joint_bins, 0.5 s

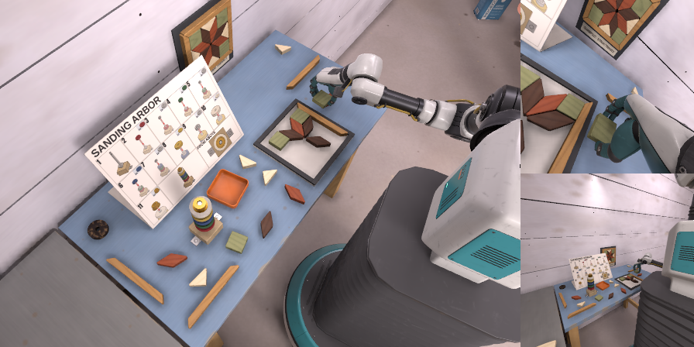R joints -6 37 113 18 -69 31, 424 -407 75, 0 -1 -100, 96 -28 0, 46, tips 15 17 124, 23 77 126, 6 78 125, -10 41 60, -22 40 54. Torso joints 390. Base. Camera 271 436 1051, 19 -44 -88, -90 -44 3

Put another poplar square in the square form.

94 85 173 92 116 111 84 128 128 128 128 128 128 128 128 128 128 128 128 128 128 128 128 128 128 128
